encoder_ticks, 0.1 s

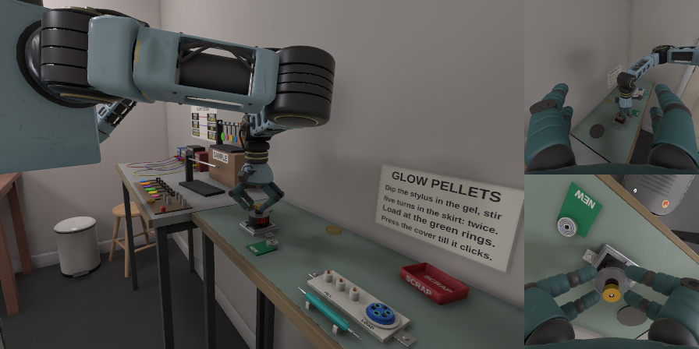R joints 83 49 -99 107 -99 78 130, 448 -185 58, 0 0 -100, -33 94 0, 30, tips 19 -24 109, 19 23 109, -19 23 109, -19 -23 109. L joints 26 37 -2 124 -76 67 -122, 443 93 381, 25 -96 -13, -97 -25 -4, 112, tips 19 66 131, 19 -66 131, -19 -66 131, -19 66 131. Torso joints 740. Base. Camera -57 -646 316, 73 64 -22, 66 -75 2
2988,2607,926,3265,917,2934,3525,30,19,-24,109,19,23,109,-19,23,109,-19,-23,109,2343,2467,2024,3457,1179,2810,662,112,19,66,131,19,-66,131,-19,-66,131,-19,66,131,740,0,0,2048

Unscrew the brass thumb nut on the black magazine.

2986,2584,926,3258,917,2937,3904,30,19,-24,109,19,23,109,-19,23,109,-19,-23,109,2341,2466,2024,3457,1179,2810,661,112,19,66,131,19,-66,131,-19,-66,131,-19,66,131,741,0,0,2048
